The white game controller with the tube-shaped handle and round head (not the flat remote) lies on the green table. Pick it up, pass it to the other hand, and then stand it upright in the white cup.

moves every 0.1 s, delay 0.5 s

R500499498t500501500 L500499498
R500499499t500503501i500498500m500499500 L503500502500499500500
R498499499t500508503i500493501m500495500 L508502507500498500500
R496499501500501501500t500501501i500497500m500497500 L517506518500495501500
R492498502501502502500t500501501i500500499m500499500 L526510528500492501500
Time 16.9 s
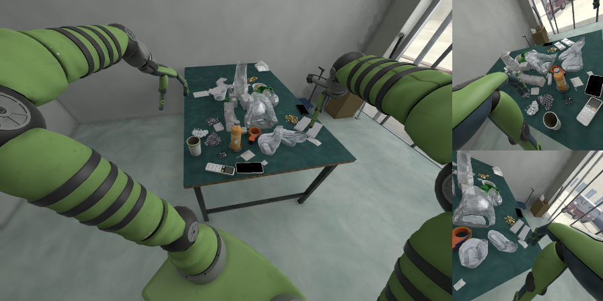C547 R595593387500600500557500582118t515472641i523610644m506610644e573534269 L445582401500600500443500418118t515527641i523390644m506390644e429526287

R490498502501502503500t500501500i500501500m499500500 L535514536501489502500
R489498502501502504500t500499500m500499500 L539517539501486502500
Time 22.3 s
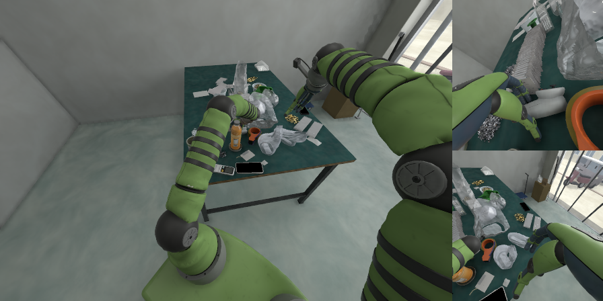C547 R571591395470595507572517567077t515494644i523586644m506587644e568537275 L520680456489599493559501419047t516490646i523428644m506428644e496574368

Lt501472500i498514494m500512497
Lt502470500i498516494m500511497
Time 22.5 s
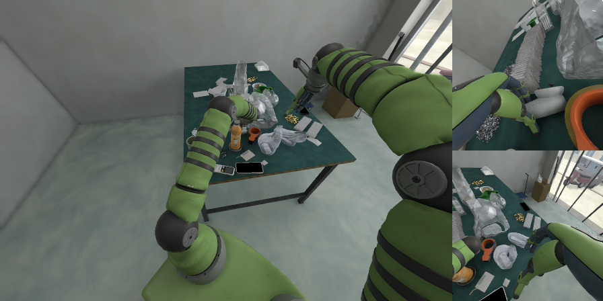C547 R571591395470595507572517567077t515494644i523586644m506587644e568537275 L520680456489599493559501419040t515487646i523433644m506430644e496574369

Li498518493m500512496
Li497519493m500514495
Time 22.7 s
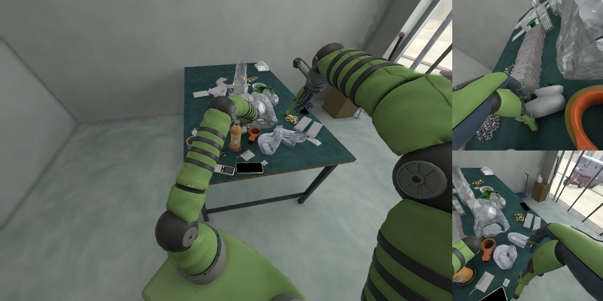C547 R571591395470595507572517567077t515494644i523586644m506587644e568537275 L520680456489599493559501419040t515486646i524435645m506427644e496574369

L500500499500500500500t503479498i497520493
Lm499515495
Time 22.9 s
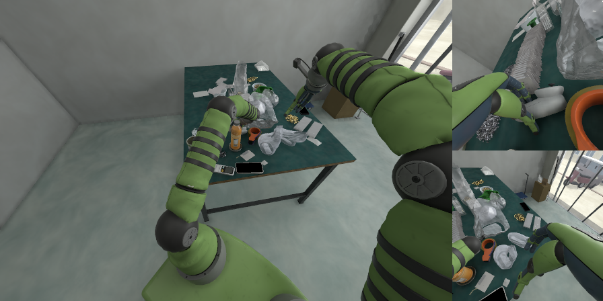C547 R571591395470595507572517567077t515494644i523586644m506587644e568537275 L520680456489599493559501419036t515484647i523435644m506431644e496574368

R499499499
R495498500500501502500 L499497498
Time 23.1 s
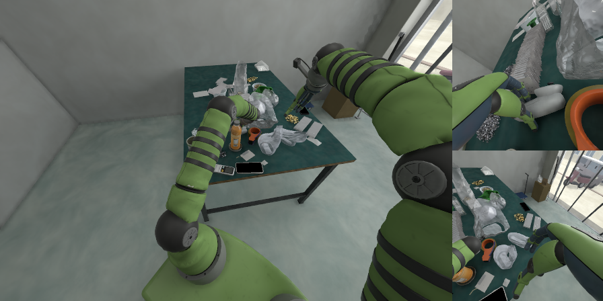C547 R571591395470595507572517567077t515494644i523586644m506587644e568537275 L520680456489599493559501419031t514478648i524434644m506430644e496574369

R489498502501502504500 L499491498
R481498505501505507500 L498481497
R474498508502507510500 L497470496
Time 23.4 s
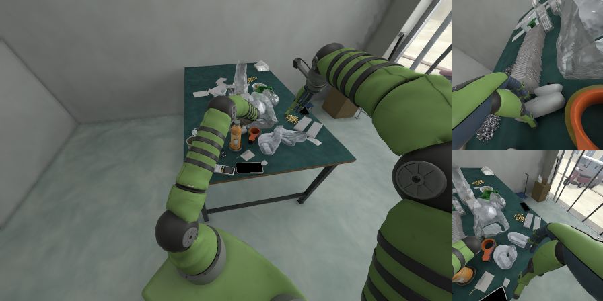C547 R571591395470595507572517567077t515494644i523586644m506587644e568538276 L520680456489599493559501419031t514478648i523434644m506430645e496574368

R470497509502509513500 L496458495501500499500
R471498509502510514500 L494450493502501498500
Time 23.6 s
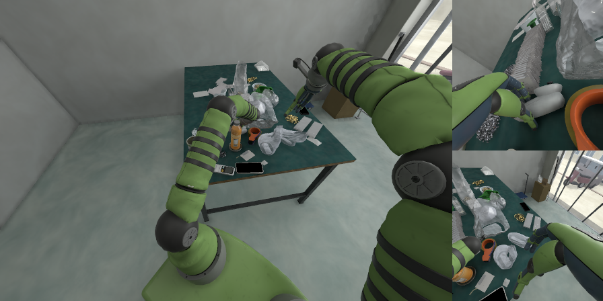C547 R570591395469595508572518567077t515494644i523586644m506587644e568538276 L520679456489599493559501419031t515478648i523434644m506430645e496574368

R473498507502511515500 L493443492504501496500
R474498507502511515500 L492439491506502494500
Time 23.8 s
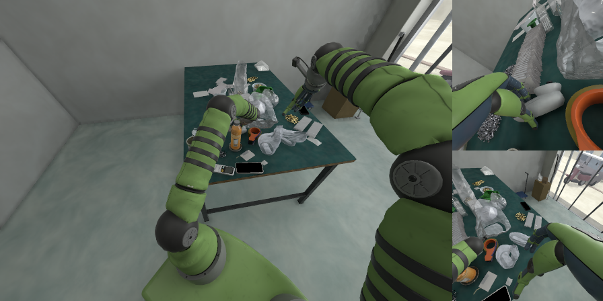C547 R568591396466594509573520566077t515494644i523586644m506587644e567538276 L520677455489599493559501419030t516477648i523433644m506431645e495572368

R476498506502511515500 L491437491507502492500e469460475
R476499506502511515500 L490437490508502492500e466461473
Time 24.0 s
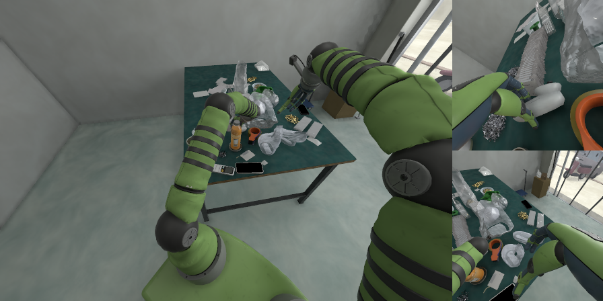C547 R562590398460591512575525562077t515494644i523586644m506587644e566539278 L519671455489599493559501419030t516477648i523433644m506431645e494568366

R477500506502511515500 L490438490509502491500
R477499506502511515500 L489438489509503490500
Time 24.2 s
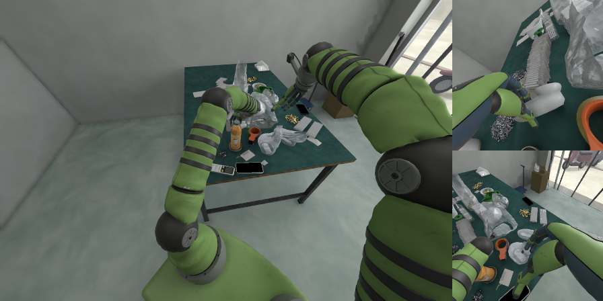C547 R556590400452587516576531557077t515494644i523586644m506587644e565540279 L518661454491600495558501419030t516477648i523433644m506431645e490561362

R478500506502510515500 L488439487510503489500t499479499m500513495
R477499506502510514500 L485441483510503489500
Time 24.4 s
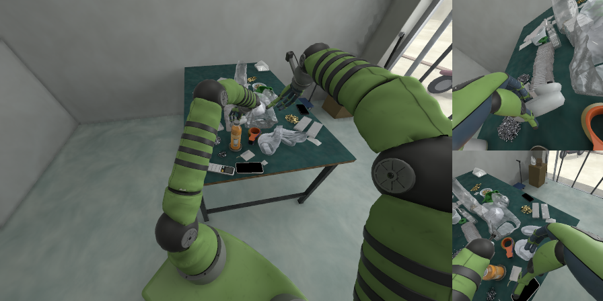C547 R551589402446581520577538552077t515494644i523586644m506587644e564540279 L517650453496600500557502418030t516477648i523433644m506431645e485553357

R477500506502511514500 L481448475510503490500
R475499506503511515500 L477457465510503490500
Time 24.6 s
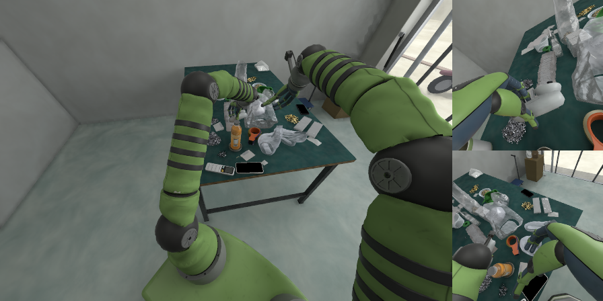C547 R546589404439574527576546546077t515494644i523586644m506587644e564540279 L515636451503600507556504417030t516477648i523433644m506431645e479546352

R474499506502511515500 L475471454509503490500
R473499506502511515500 L474483446509502490500
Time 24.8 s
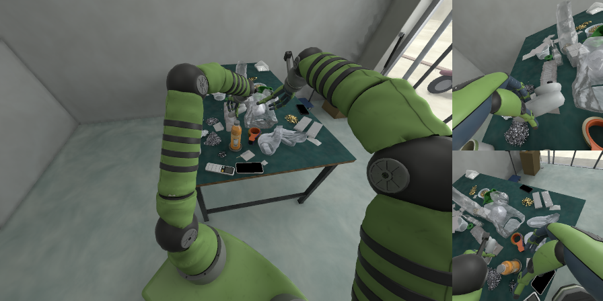C547 R541589406434568531574553542077t515494644i523586644m506587644e563540279 L513625449510599513555506416029t516476648i523433644m506431645e472540346

R472499507502510514500 L475490444508502491500
R472499508502510513500 L478491446507502493500
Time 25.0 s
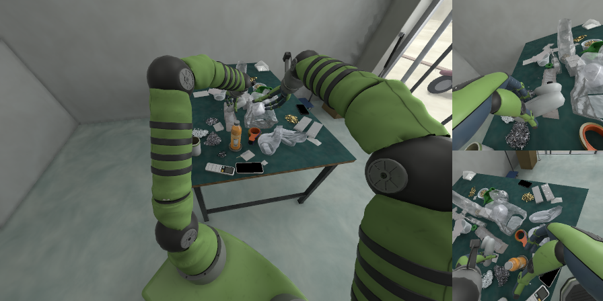C547 R538589407431563535573557538077t515494644i523586644m506587644e562540280 L511618447515597518554507416029t515476648i523433644m506431645e465534338

R474499508502508511500 L483491453505502495500
R477499506502506509500 L487492462503501496500
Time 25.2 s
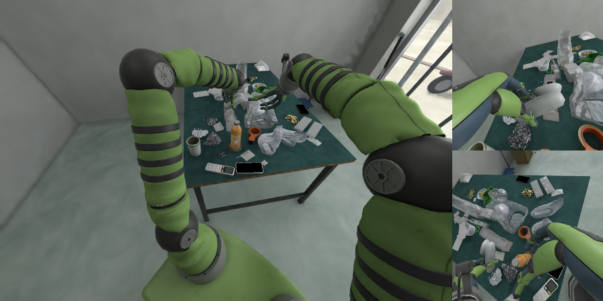C547 R533589409428556541569564534077t515494644i523586644m506587644e562540279 L506612439522595524552509415029t515476648i523433644m506431645e456529328

R482499504501504506500 L491494473
R488498503501503504500 L494495482501500498500
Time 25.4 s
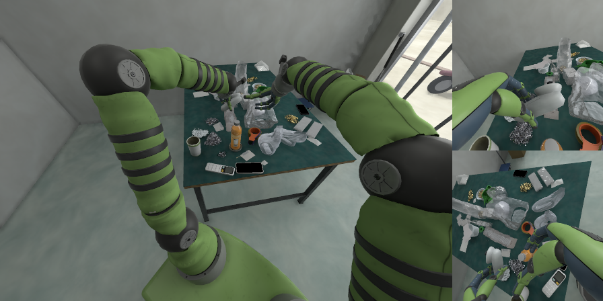C547 R528588411426549547565569530077t515494644i523586644m506587644e560540280 L502610430528592529552511415029t515476648i523433644m506431645e447526319

hold
hold
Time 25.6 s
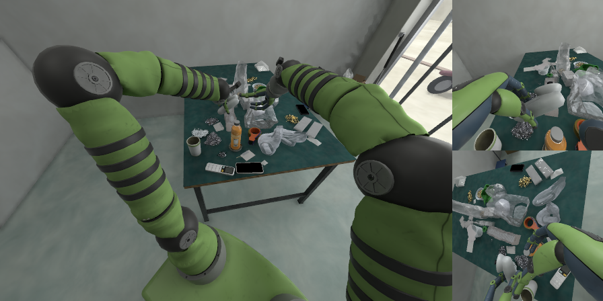C547 R523588413426543551562574527077t515494644i523586644m506587644e558541280 L499608421531589532551512415029t515476648i523433644m506431645e439526310

L500498498
R500499498
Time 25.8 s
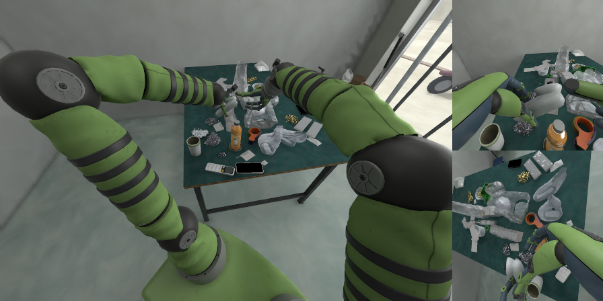C547 R519588414425539554559576526077t515494644i523586644m506587644e557541281 L497607416533588533551512415029t515476648i523434644m506431645e435526305

hold
R499499498
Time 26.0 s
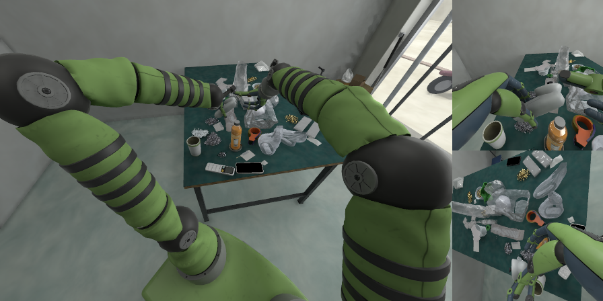C547 R517587415425538555558577526077t515494644i523586644m506587644e556542281 L496607414534588533552512415029t515476648i523433644m506431645e434526303

R496501501500501500500
R492504504500501499500
R485509508500503498500
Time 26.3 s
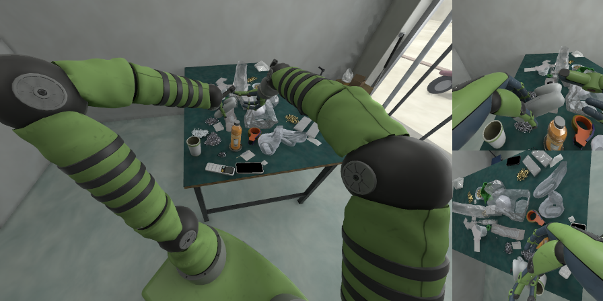C547 R517587415425538555558577526077t515494644i523586644m506587644e556542281 L496607414534588533552512415029t515476648i523433644m506431645e433526303

R481511511500503497500
R481510512500503498500
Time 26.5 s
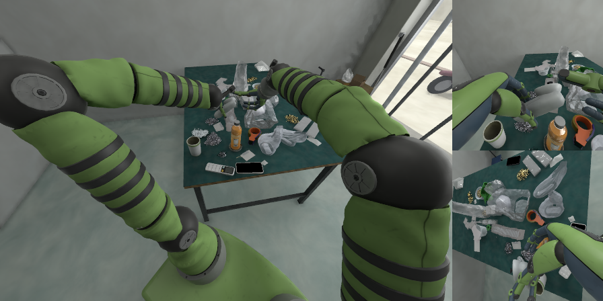C547 R517587415425538555558577526077t515494644i523586644m506587644e556542281 L496607414534588533552512415029t515476648i523433644m506431645e433526303

R483509512t500503501i500497500m500497500
R487507509i500498500m500499500
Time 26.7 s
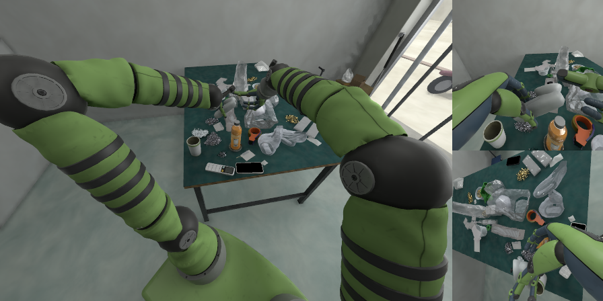C547 R516588416426538555559577525077t515494644i523586644m506587644e554542282 L496607414534588533552512415029t515476648i523433644m506431645e433526303

R490505507t500510503i500493500m500497500
R493503504t500503500i500496500m500496500
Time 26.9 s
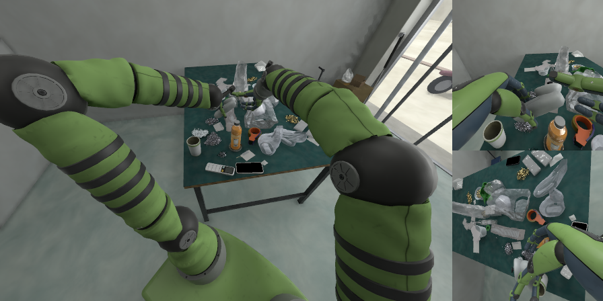C547 R513590418428539557560576524077t515494644i523586644m506587644e551545284 L496607414534588533552512415029t515476648i523433644m506431645e434526303

R496502502t500507501i500492500m500490500
R498500501t500509500i500489500m500488500
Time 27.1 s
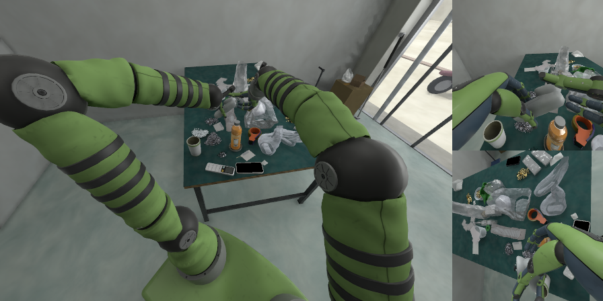C547 R509592420429540558561576523077t515495644i523586644m506587644e548547286 L496607414534588533552512415029t515476648i523433644m506431645e434526303

Rt500511501i500488500m500488500 Lt499481498m500514495
Rt500511501i500488500m500488500
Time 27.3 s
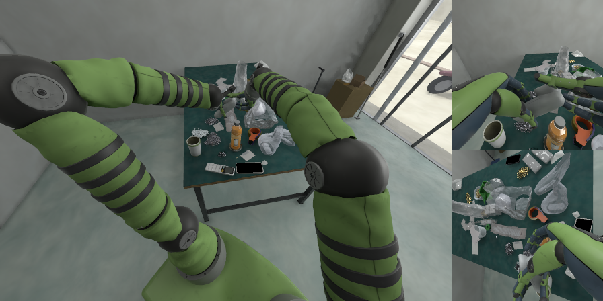C547 R507594422429540558561576523071t515498645i523583644m506585644e546549288 L496607414534588533552512415029t515476648i523433644m506431645e434526303

Rt500501500i500499499m500496500
Rt500511501i499493497m500498498
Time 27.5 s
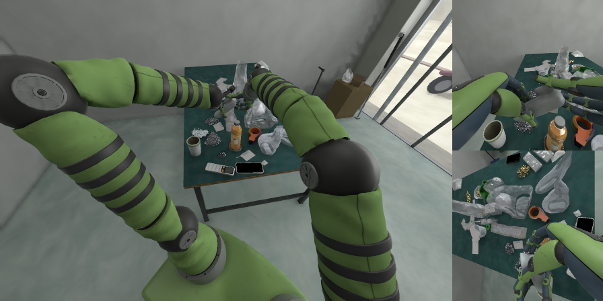C547 R506594423429540558561576523061t515502645i523578644m506579644e546550289 L496607414534588533552512415029t515476648i523433644m506431645e434526303

Rt501522502i498487495m500495497
Rt501530501i498482494m500492496
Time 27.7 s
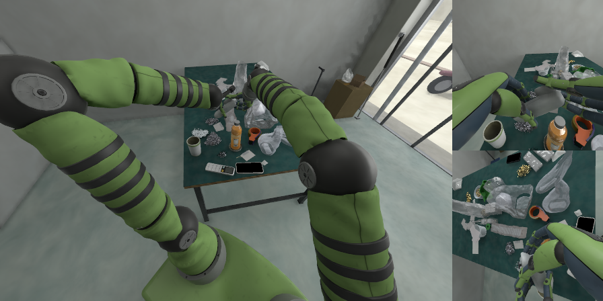C547 R506594423429540558561576523050t515508646i523572644m506573644e545551289 L496607414534588533552512415029t515476648i523433644m506431645e434526303

Rt502528501i498482495m500491497
Rt502527501i498480495m500489497
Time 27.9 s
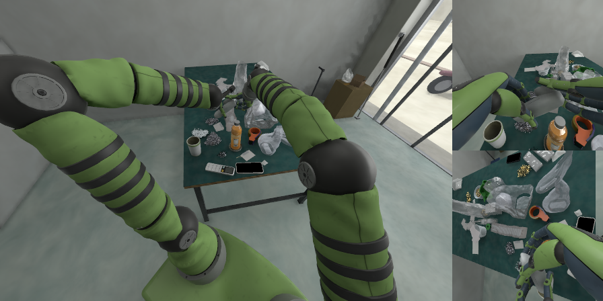C547 R506594423429540558561576523047t515509646i523570645m506571645e545551289 L496607414534588533552512415030t515477648i523433644m506431645e434526303

Ri498480494
Rt502526500
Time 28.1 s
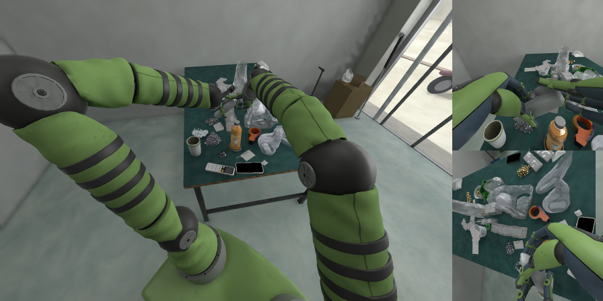C547 R506594423429540558561576523045t515512647i523571644m506572644e545551289 L496607414534588533552512415030t514477648i523433644m506431645e434526303

L500499498t500485499i499515495m500510496
R500498498 L500498498t500495500i500505499m500504499
Lt500501500i500499500m500499500
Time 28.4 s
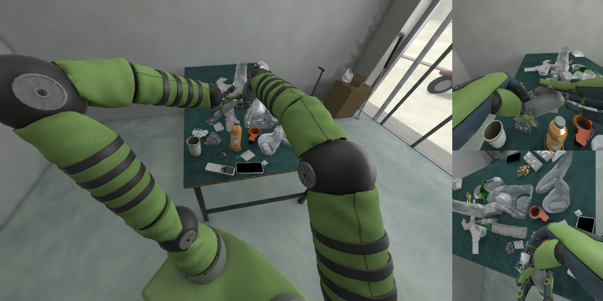C547 R506594423429540558561576523043t514513647i523571644m506572644e545551289 L496607414534588533552512415030t514477648i523433644m506431645e434526303

Lt500501500m500499500
Lt500501500i499498499m500498499
Lt500502500i500498499m500498499
L500498498t500507500i500495500m500495500
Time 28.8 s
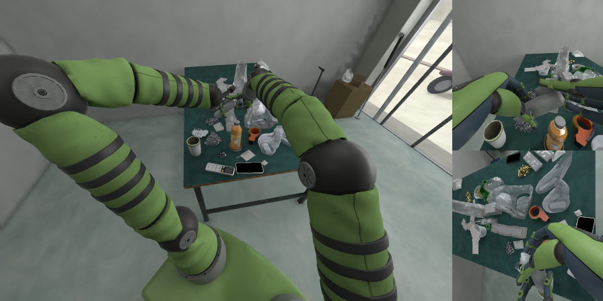C547 R506594423429540558561576523043t514513647i523571644m506572644e545551289 L496607414534588533552512415030t515477648i523433645m506430645e434526303

L498495497t500517498i500490499m500491499
L496489495t501521497i500487500m500487499
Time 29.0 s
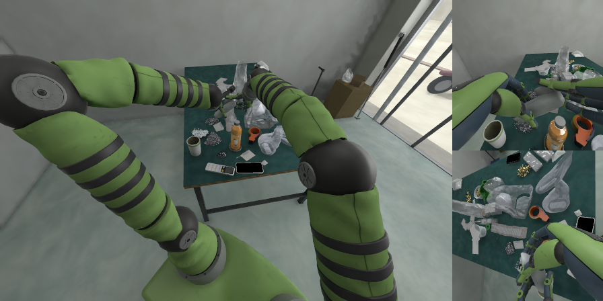C547 R506594423429540558561576523043t514514647i523571644m506572644e545551289 L496606414534588533552512415034t515479648i523432645m506429645e433526303

L492479491t501519497i500487500m500488499
R499499498t504525500 L487472488i500492500m500494500
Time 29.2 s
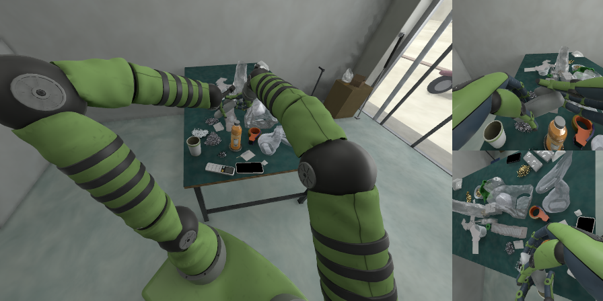C547 R506594423429540558561576523043t514514647i523571644m506572644e545551289 L496606414534588533552512415037t514480648i523430644m506427645e433526303

R494501497501500498500 L471478489499501499500t500505499
R487505496502499496500 L456490492497501496500
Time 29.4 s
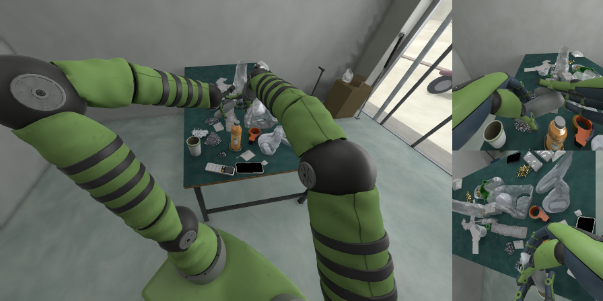C547 R506594423429540558561576523043t514514647i523571644m506572644e545551289 L496606413534588533552512415047t514487647i523426644m506423645e433526303

R474511494504498492500 L445502495493500492500
R464516492506498488500 L444508497490500489500
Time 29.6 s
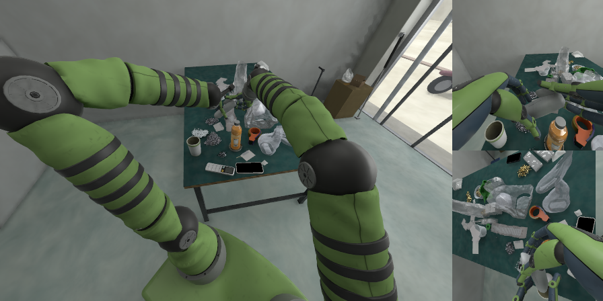C547 R506594423429540558561576523043t514514647i523571644m506572644e545551289 L495603412534588533552512415070t515500645i523417644m506415644e431526300

R458518491508497485500 L446511499489500487500
R458518492509497483500 L449512499488501485500
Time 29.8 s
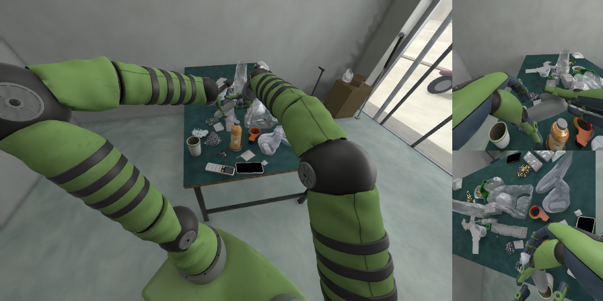C547 R505594423429540558562575523043t515513647i523571644m506572644e545551289 L491598410535588533551512415077t515505645i523413644m506413644e427527296

R460515492509497482500 L452512499488501485500
R461515492509497482500 L455512499487501485500e466521506
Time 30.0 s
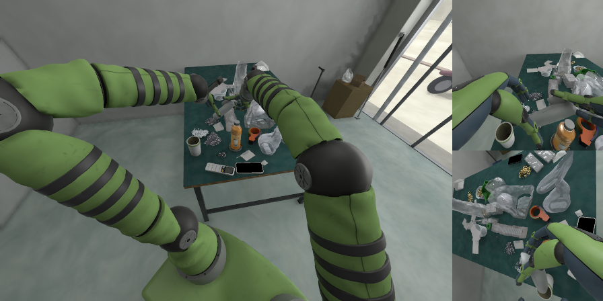C547 R502596422430542558565572525043t515513647i523571644m506572644e542551288 L481599409538587530551507414077t515505644i523413644m506413644e423528291

R462513492509497482500 L456513499487501485500
R463514493510496482500 L457514499487501484500
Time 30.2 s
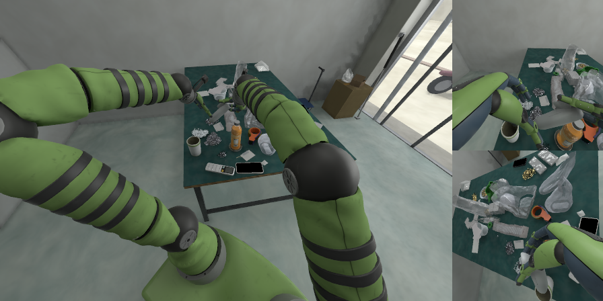C547 R494600421433546559570564530043t515513647i523571644m506572644e534551286 L472601409545586523552496414077t515505644i523413644m506413644e419530288

R462514492510496481500 L456515499487500484500
R461514492510496481500 L455515499487500485500e466531514
